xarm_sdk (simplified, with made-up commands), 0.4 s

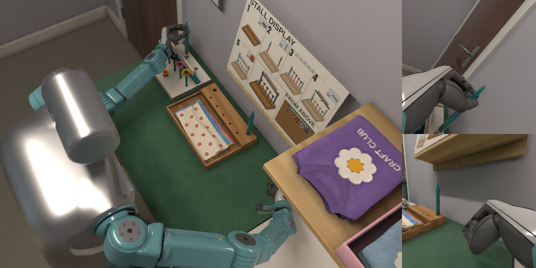R 611 -190 77, 8 74 -67, 90 24 37, 0, tips 21 44 80, 18 47 124, 6 44 75. L 665 504 196, 99 0 -14, 0 -100 0, 10, tips 15 -32 125, 21 -57 126, 4 -58 125. Base. Camera 64 -550 1399, 28 42 -86, 85 -53 2
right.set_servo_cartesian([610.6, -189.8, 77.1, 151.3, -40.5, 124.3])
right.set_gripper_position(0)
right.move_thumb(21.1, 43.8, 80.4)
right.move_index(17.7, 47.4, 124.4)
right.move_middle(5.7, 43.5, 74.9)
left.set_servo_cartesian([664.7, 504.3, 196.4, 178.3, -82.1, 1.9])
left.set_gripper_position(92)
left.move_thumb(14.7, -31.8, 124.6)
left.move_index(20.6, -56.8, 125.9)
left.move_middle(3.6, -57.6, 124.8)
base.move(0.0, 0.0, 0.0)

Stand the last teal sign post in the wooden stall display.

right.move_thumb(21.1, 43.9, 80.5)
right.move_index(17.7, 47.4, 124.7)
right.move_middle(5.7, 43.5, 74.8)
left.set_servo_cartesian([664.7, 504.3, 202.5, 178.7, -82.1, 1.5])
left.set_gripper_position(0)
left.move_thumb(16.8, -48.9, 119.0)
left.move_index(20.3, -44.3, 120.9)
left.move_middle(3.9, -53.4, 123.1)
base.move(-0.1, 0.0, 0.0)
